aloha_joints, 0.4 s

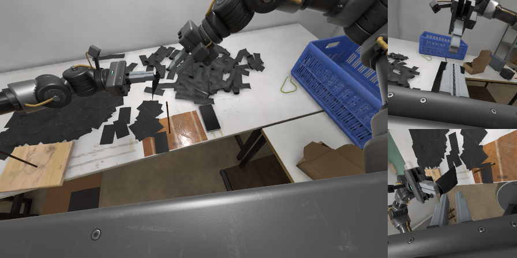R joints 99 29 -88 103 -49 18 -5, 529 -3 348, 0 71 -71, 0 -71 -71, 14. L joints 79 48 -101 103 9 35 -104, 528 81 326, 1 -100 0, -100 -1 0, 1. Torso joints 734. Base. Camera 117 -7 664, 51 -6 -86, -12 -99 0
[1.376, 0.840, -1.761, 1.798, 0.157, 0.609, -1.813, 0.01, 1.731, 0.502, -1.536, 1.790, -0.858, 0.315, -0.088, 0.13, 0.734, 0.000, 0.000, 0.000]

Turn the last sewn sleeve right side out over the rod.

[1.377, 0.839, -1.761, 1.798, 0.157, 0.609, -1.814, 0.00, 1.707, 0.424, -1.534, 1.770, -0.846, 0.258, -0.061, 0.13, 0.734, 0.000, 0.000, 0.000]
